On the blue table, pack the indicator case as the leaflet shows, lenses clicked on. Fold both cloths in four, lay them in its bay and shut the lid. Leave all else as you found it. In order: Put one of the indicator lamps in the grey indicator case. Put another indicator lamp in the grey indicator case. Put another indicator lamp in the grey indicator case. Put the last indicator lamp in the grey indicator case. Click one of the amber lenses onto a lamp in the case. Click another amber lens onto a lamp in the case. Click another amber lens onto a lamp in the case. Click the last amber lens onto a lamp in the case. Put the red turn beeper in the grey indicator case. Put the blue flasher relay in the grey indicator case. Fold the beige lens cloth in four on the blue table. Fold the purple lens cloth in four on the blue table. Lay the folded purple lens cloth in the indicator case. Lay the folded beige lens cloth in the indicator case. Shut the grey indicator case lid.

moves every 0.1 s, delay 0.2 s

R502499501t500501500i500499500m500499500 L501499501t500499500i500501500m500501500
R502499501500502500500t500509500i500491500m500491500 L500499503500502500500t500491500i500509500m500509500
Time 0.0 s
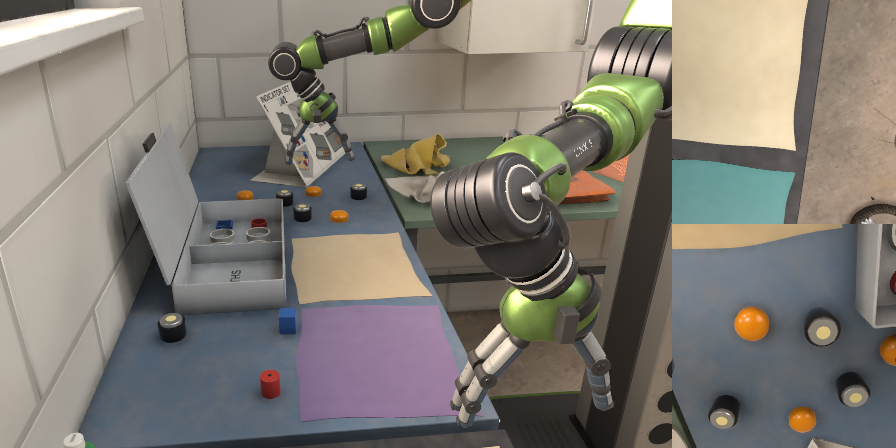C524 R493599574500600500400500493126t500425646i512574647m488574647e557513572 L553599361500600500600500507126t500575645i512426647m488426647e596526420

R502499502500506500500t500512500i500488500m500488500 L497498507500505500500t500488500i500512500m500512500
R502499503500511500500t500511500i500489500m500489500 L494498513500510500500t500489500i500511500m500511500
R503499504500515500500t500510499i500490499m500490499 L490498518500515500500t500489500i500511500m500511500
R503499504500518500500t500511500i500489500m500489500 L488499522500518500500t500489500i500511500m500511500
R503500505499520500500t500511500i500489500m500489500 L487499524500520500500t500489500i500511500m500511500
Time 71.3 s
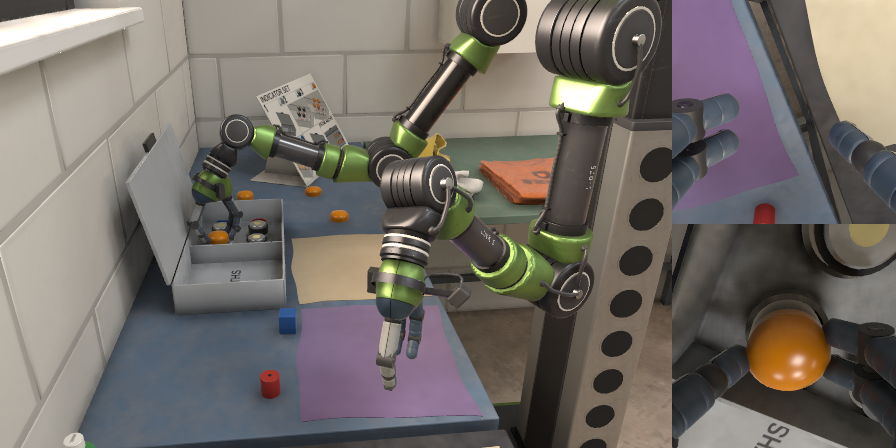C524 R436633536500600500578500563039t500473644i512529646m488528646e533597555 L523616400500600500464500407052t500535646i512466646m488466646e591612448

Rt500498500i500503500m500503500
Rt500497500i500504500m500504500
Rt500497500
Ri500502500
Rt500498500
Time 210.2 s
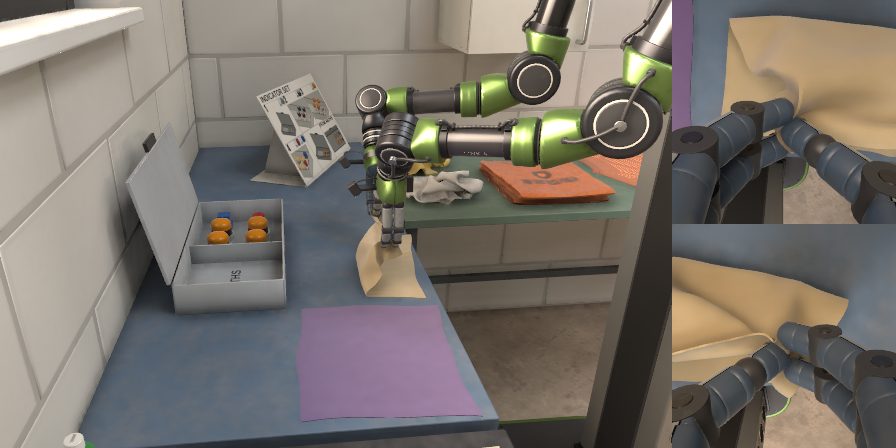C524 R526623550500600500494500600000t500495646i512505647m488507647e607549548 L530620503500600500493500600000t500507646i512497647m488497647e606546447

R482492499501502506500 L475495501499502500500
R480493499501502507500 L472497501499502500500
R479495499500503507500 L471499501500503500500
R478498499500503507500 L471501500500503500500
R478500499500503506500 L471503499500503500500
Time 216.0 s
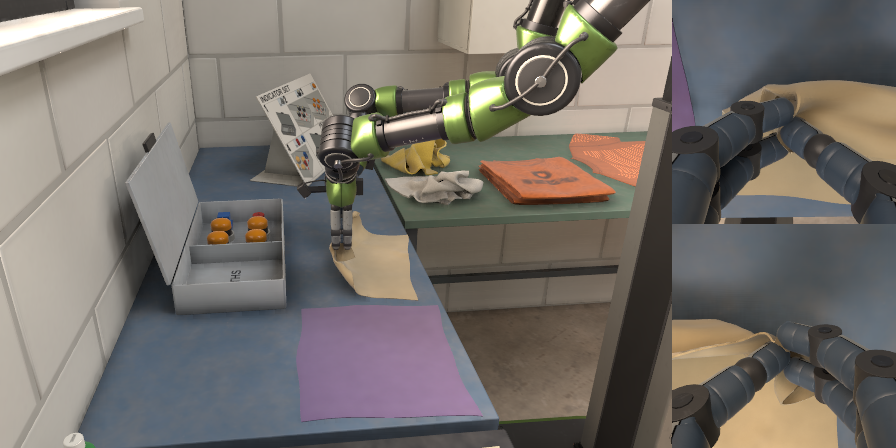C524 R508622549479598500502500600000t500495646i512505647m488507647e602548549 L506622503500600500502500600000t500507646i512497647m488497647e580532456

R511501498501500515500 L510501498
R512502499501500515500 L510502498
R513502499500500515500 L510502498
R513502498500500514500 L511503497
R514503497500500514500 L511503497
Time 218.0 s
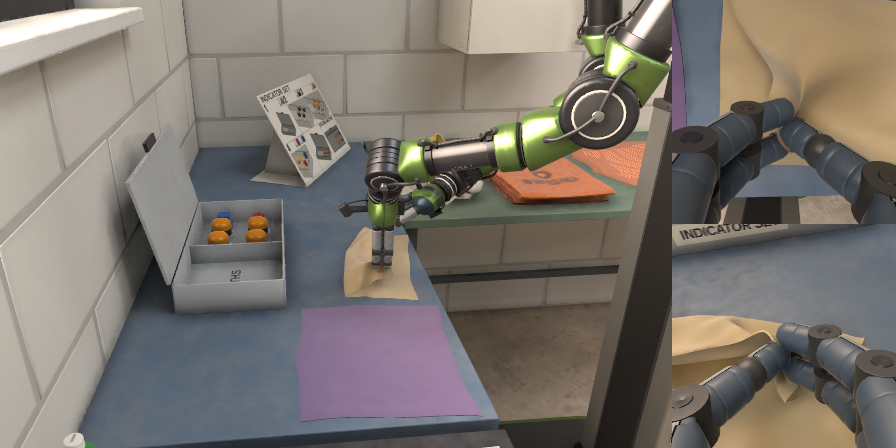C524 R531631546410545501501500600000t500495646i512505647m488507647e640548537 L527632500500600500502500600000t500507646i512497647m488497647e599544449

R513509498501500514500 L513509497
R513509499501500512500 L512509497
R512508498501500508500 L511509498
R511507498 L510508498
R510506498 L510508498
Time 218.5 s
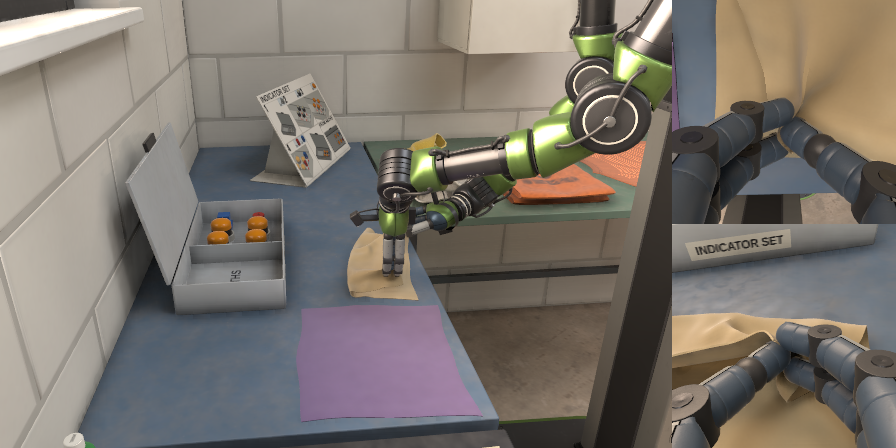C524 R536634545404528501501500600000t500495646i512504647m488507647e635549538 L531636499500600500502500600000t500507646i512497647m488497647e602545448

R509505499 L509507498
R508505499 L508506499
R507504499 L506504499
R505503499 L505503499
hold
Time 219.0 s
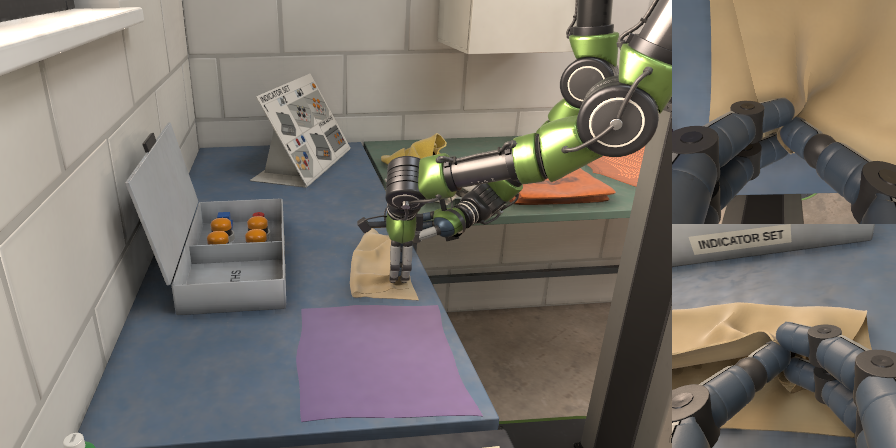C524 R540637544403526502502499600000t500495646i512504647m488507647e633549538 L535639499500600500502500600000t500507645i512497647m488497647e605546447

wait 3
Rt500527484i500479489
Rt500516490i500489493m500489493
Rt500494498i500509499m500507499
Rt500480500i500521500m500520500
Rt500475501i500524501m500522501
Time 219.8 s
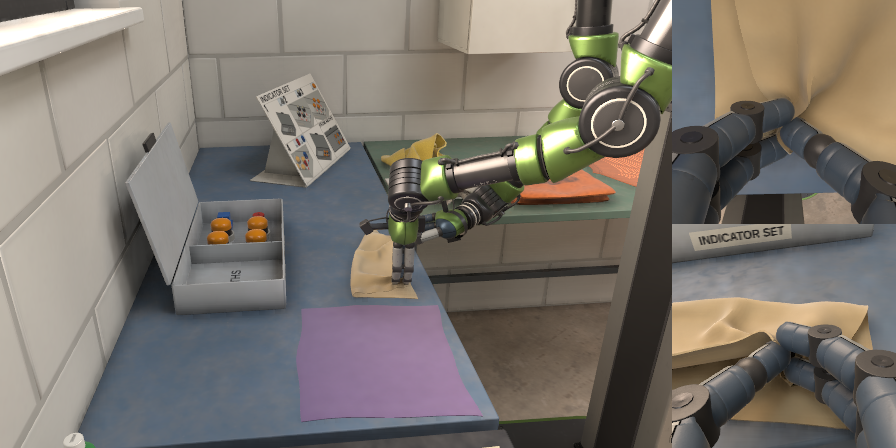C524 R540638544403526502502499600000t500495645i512505646m488507647e633549538 L536640499500600500502500600000t500507646i512497647m488497647e605546447

Rt500479501i500519501m500517501
Rt500491500i500508500m500507500
hold
hold
hold
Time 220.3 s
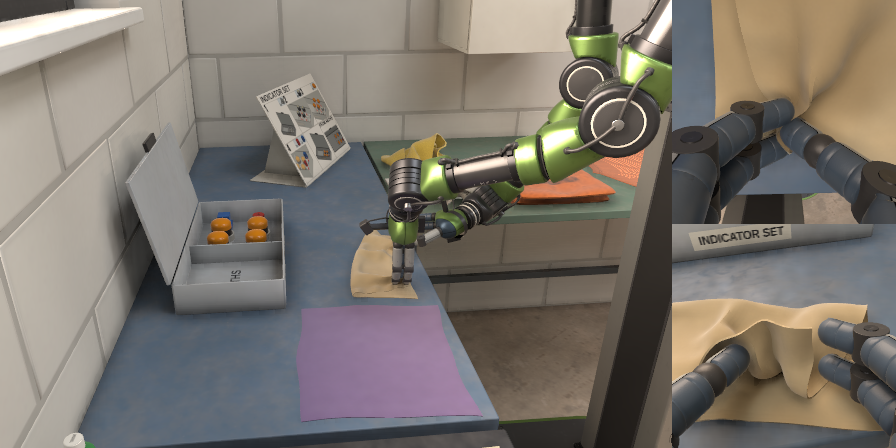C524 R540638544403526502502499600040t500471645i512528647m488528647e633549538 L536640499500600500502500600000t500507646i512497647m488497647e605546447

hold
hold
hold
hold
hold
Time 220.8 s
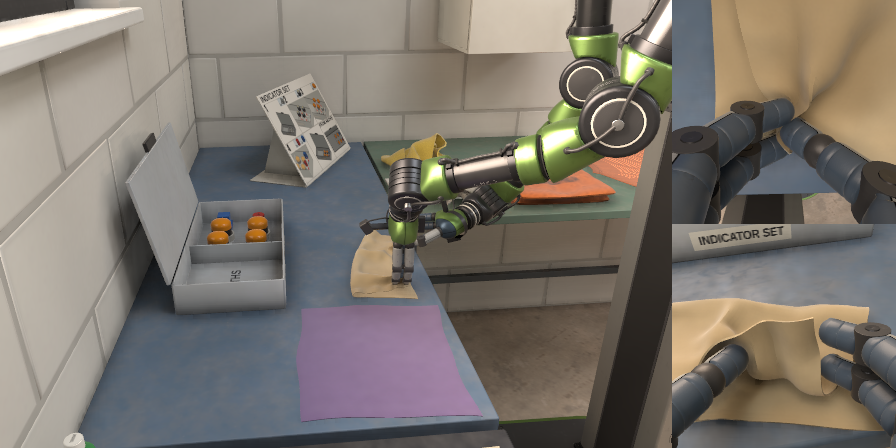C524 R540638544403526502502499600040t500471645i512528647m488528647e633549538 L536640499500600500502500600000t500507645i512497647m488497647e605546447

hold
hold
R503499500
R505498500
R509497500499500499500
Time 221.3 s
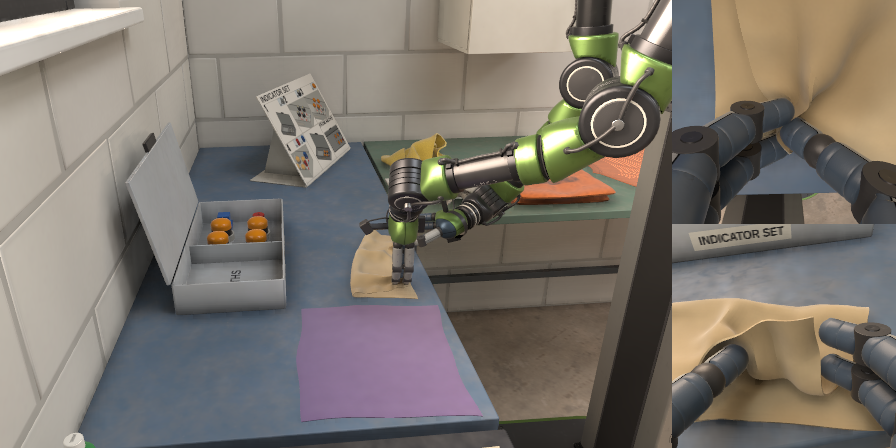C524 R540638544403526502502499600040t500471645i512528647m488528647e633549538 L536640499500600500502500600000t500507645i512497647m488497647e605546447

R511497500499500498500
R513497501499500497500
R512497501
R511497501500500498500
R510497500
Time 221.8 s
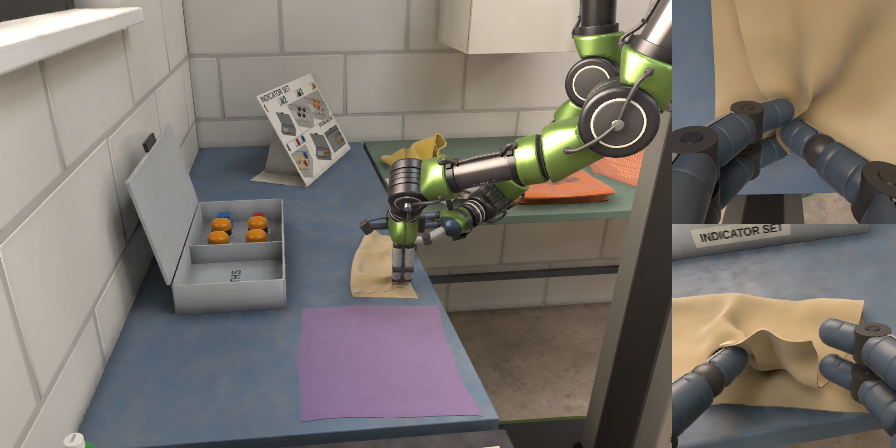C524 R544637545404528501501500600040t500471645i512528647m488528647e635548535 L536640499500600500502500600000t500507646i512497647m488497647e605546447

R508497501500501499500
R506498501500501499500
hold
hold
hold
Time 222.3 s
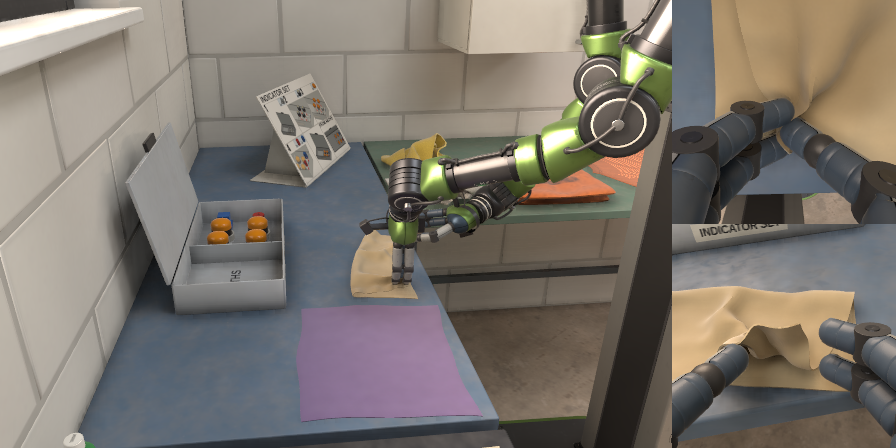C524 R548636545405531502502500600040t500471645i512528647m488528647e638547531 L536640499500600500502500600000t500507646i512497647m488497647e605546447

R501500501t500504500i500496500m500496500
R501500502t500510500i500495500m500495500
R500501503t500505500i500495500m500495500
R499501503t500505500i500495500m500495500
R499501503t500503500i500495500m500495500
R498501503t500503499i500498499m500498499
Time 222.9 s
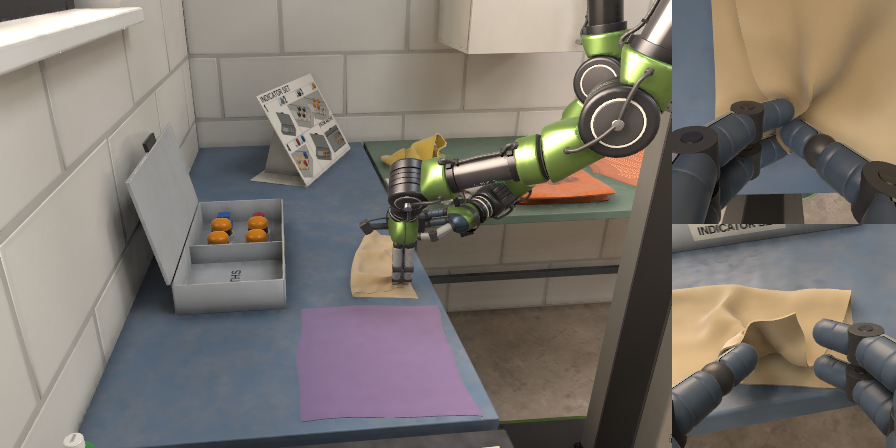C524 R548636546405531502502500600030t500477645i512524647m488524647e638548531 L536640499500600500502500600000t500507646i512497647m488497647e605546447

R497500502t500511497i500492498m500492498
R495500501t500503499i500497499m500497499
R494499501t500508497i500493498m500493498
R493499501t500495502i500502501m500502501
R493499500
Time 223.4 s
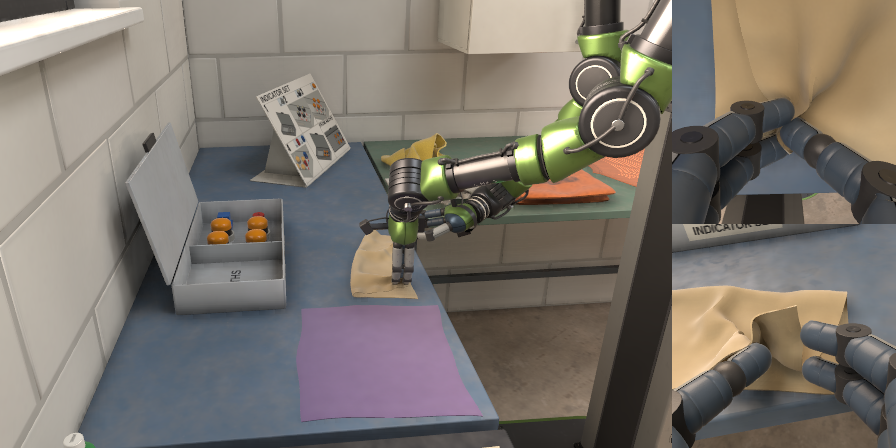C524 R546637547405531502502500600014t500485644i512517645m488517645e636548533 L536640499500600500502500600000t500507646i512497647m488497647e605546447

R494500499i500503502
R496500499
hold
hold
R500499500
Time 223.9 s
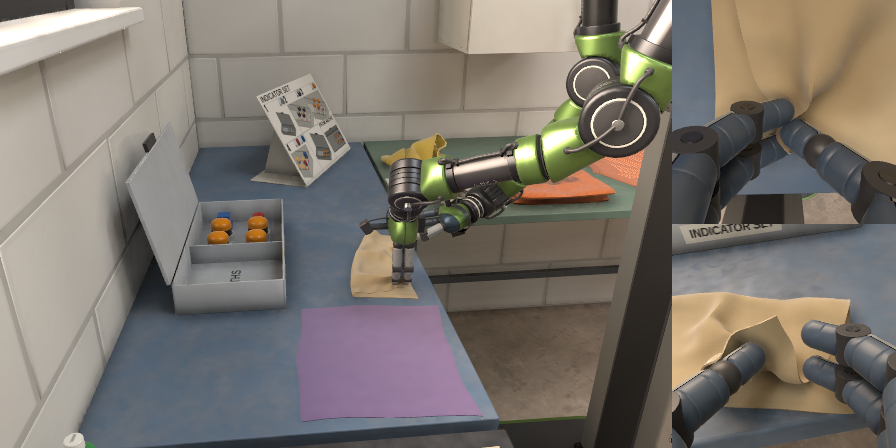C524 R543637547405531502502500600021t500481646i512518647m488518646e635548535 L536640499500600500502500600000t500507646i512497647m488497647e605546447

hold
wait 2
R500499500500495500500
R499499500500489500500
R498498502500485500500
R497499502500482500500
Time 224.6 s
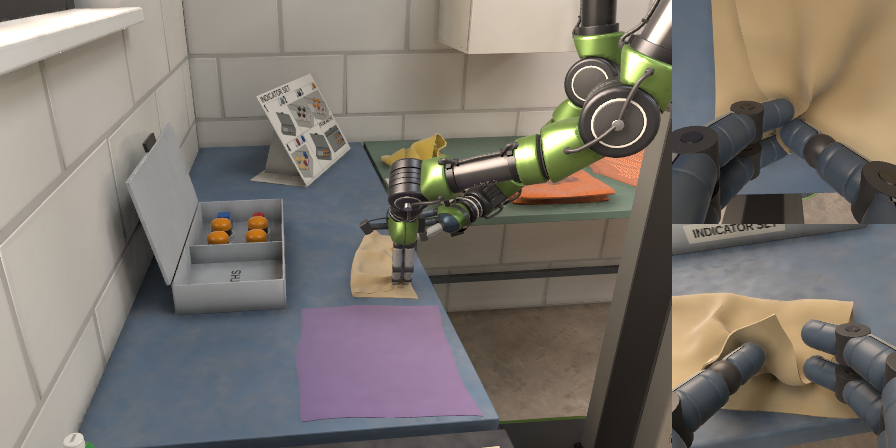C524 R543637547405531499499500600021t500480646i512518647m488518646e635549535 L536640499500600500502500600000t500507646i512497647m488497647e605546447

R497499502500482500500
R497499502500482500500
R498499501500484500500
R499499501500487500500
R500499500500492500500
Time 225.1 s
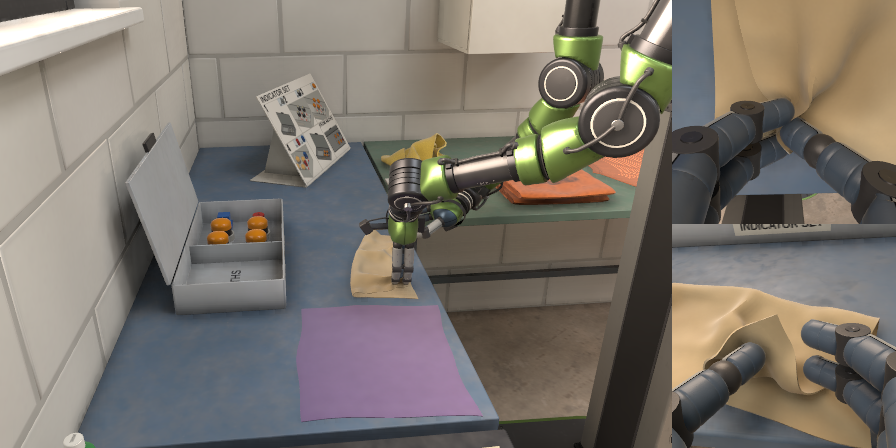C524 R541637548408531474473500596021t500480646i512518647m488518646e625550542 L535640499500600500502500600000t500507645i512497647m488497647e605546447

R500499500
hold
hold
hold
Rt500505500i500494500m500496500
hold
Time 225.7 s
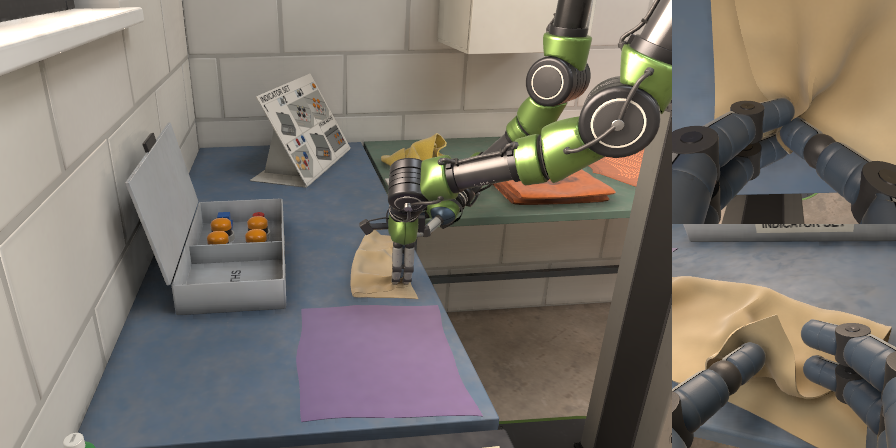C524 R541636548411531466464500593021t500480646i512518647m488518646e620550547 L536640499500600500502500600000t500507646i512497647m488497647e605546447

Rt500505500i500494500m500496500
Rt500505500i500494500m500495500
Rt500505500i500494500
Rt500505500i500494500m500495500
Rt500505500i500494500m500495500
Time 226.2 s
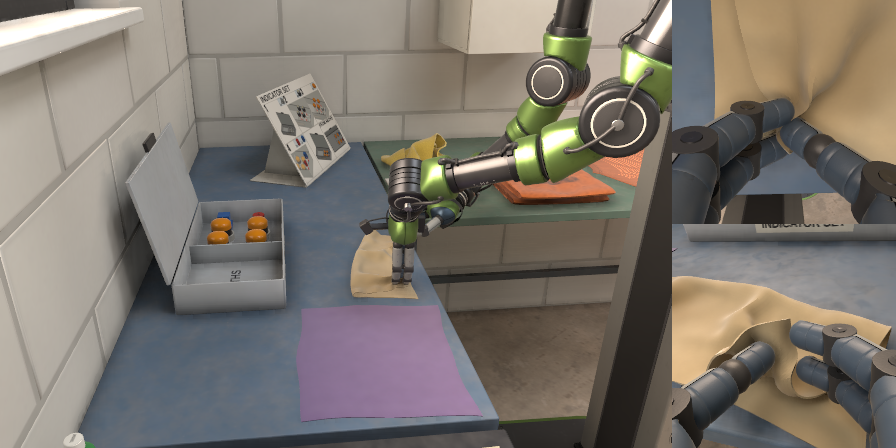C524 R541636548411531466464500593008t500487646i512511647m488513646e620550547 L536640499500600500502500600000t500507646i512497647m488497647e605546447

Rt500505500i500494500m500495500
Rt500505500i500494500m500495500
Rt500506500i500495499m500495500
Rt500506500m500495500
Rm500494499
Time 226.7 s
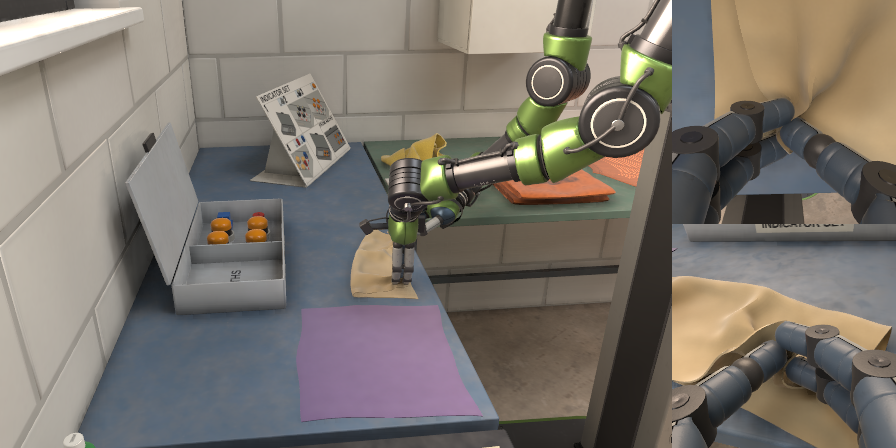C524 R541636548411531466464500593000t500493646i512503648m488507647e620550547 L536640499500600500502500600000t500507646i512497647m488497647e605546447

Rt500507497i500494498m500494498
Rt500518490i500486493m500485493
Rt500526484i500479489m500478489
Rt500528481i500478487m500476487
hold
hold
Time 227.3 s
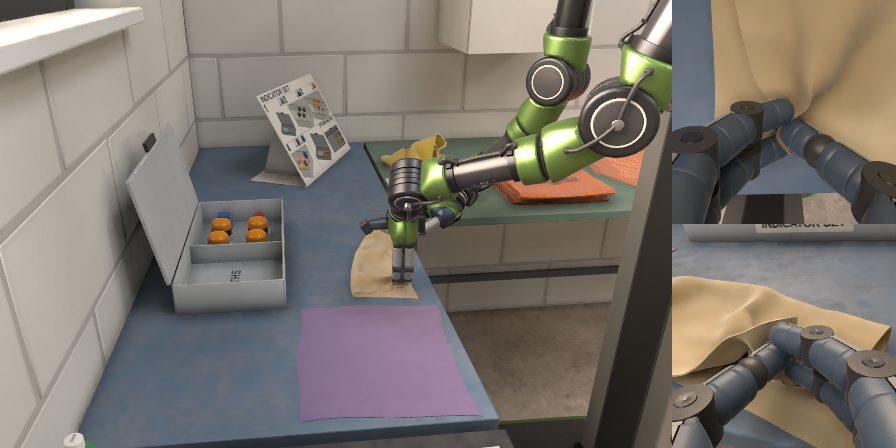C524 R541636548411531466464500593000t500496646i512500646m488507648e620550547 L536640499500600500502500600000t500507646i512497647m488497647e605546447

Ri500481489
Rt500526484
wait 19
Rt500525484
hold
R499496501 L499496499
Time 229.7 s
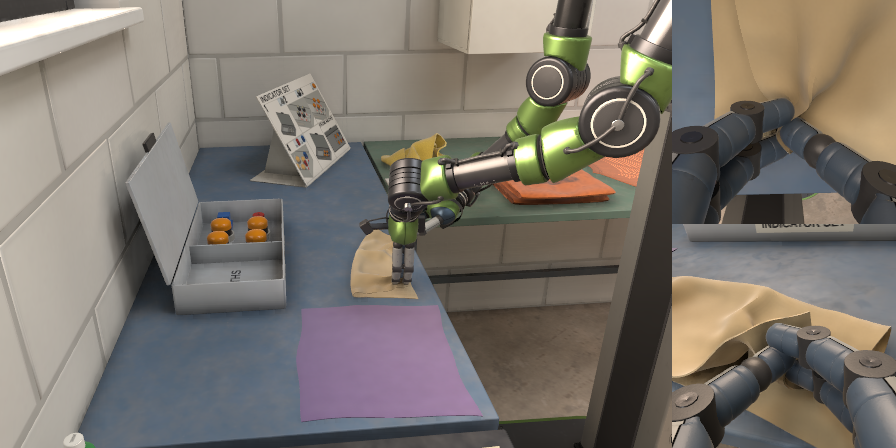C524 R541636548411531466464500593000t500498645i512499646m488506647e620550547 L536640499500600500502500600000t500507646i512497647m488497647e605546447

R498492502 L498493499
R496488505 L495488500
R494485506 L494485500
R493483508 L492482500
R492482507 L492482500
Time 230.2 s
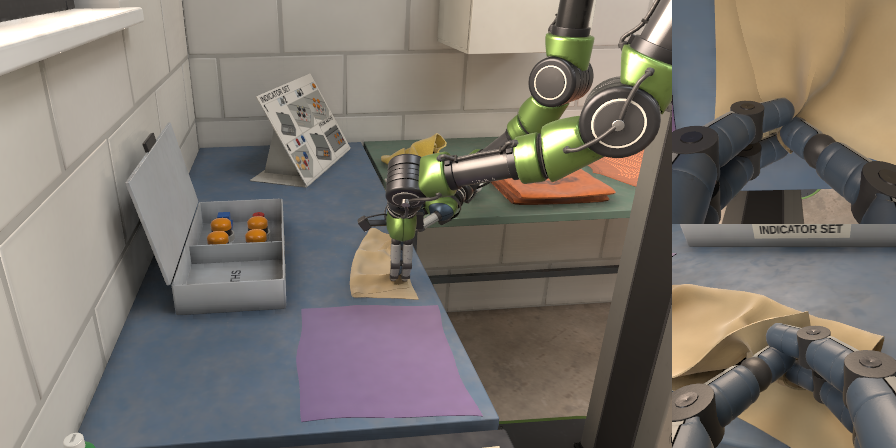C524 R539634549411531466464500593000t500498645i512499646m488506647e621550546 L534637499500600500502500600000t500507646i512497647m488497647e605546447

R491483508 L491482501
R491483508 L490483501
R490484507 L489484501
R489484507 L488484501
R487485506 L487485501
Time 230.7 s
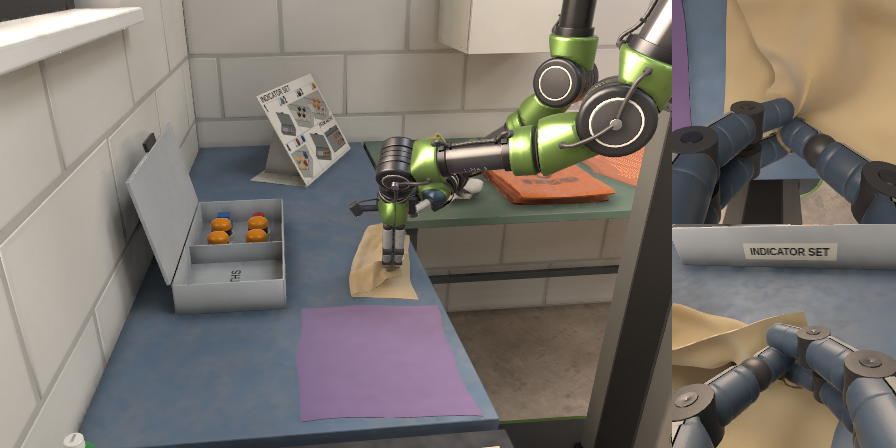C524 R535626553411531466464500593000t500498645i512499646m488506647e623550544 L530629499500600500502500600000t500507646i512497647m488497647e604545447

R487486506 L487486500
R486487506 L486487501
R486487507 L486487501
R485487507 L486487501
R485488506 L485488501
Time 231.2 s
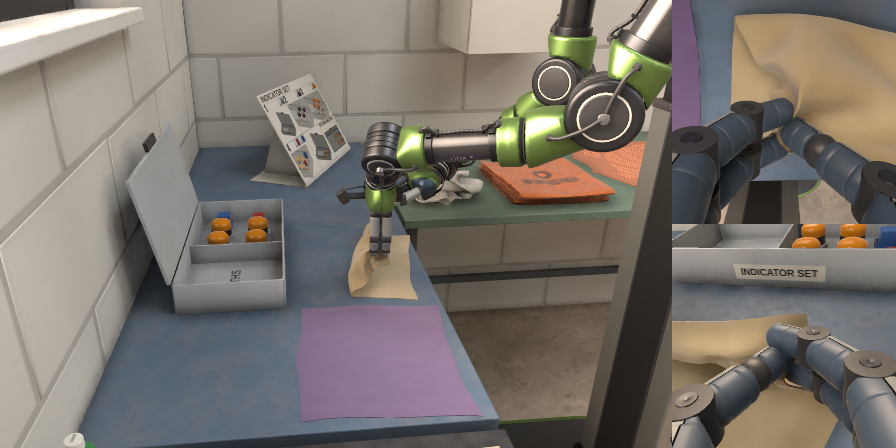C524 R528620556411531466464500593000t500498645i512499646m488506647e622550545 L523623500500600500502500600000t500507646i512497647m488497647e599543449

R485490505 L485490501
R485492505 L485492501
R484495504 L484495501
R484498503 L484497500
R483502503 L484500500
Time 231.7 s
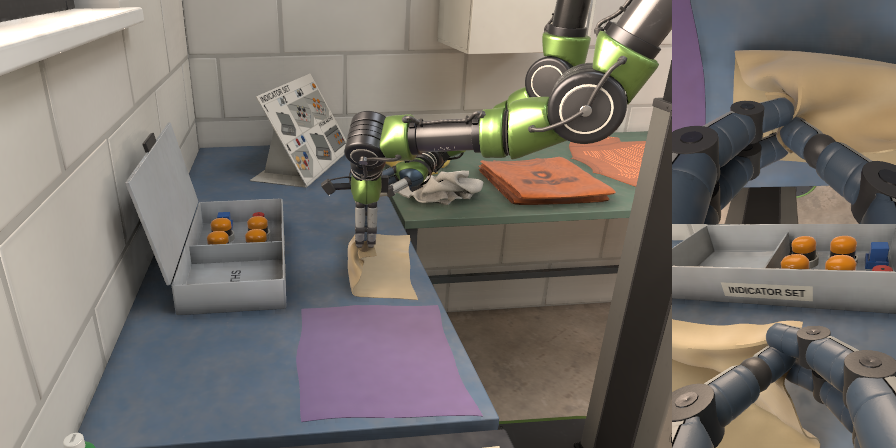C524 R522616559411531466464500593000t500498645i512499646m488506647e619550547 L517619501500600500502500600000t500507646i512497647m488497647e594541450

R483505503 L484502501
R485506502 L485504501
R487506501 L486504500
R491504501 L490503499
R494503500 L494502499
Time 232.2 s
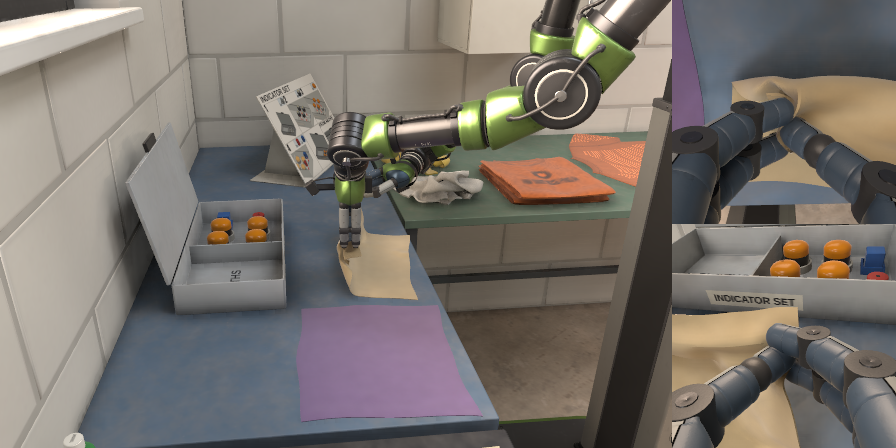C524 R514618560411530466464500593000t500498645i512499646m488506647e611549553 L508620502500600500502500600000t500507646i512497647m488497647e584536453

R497501500
hold
hold
hold
hold
hold
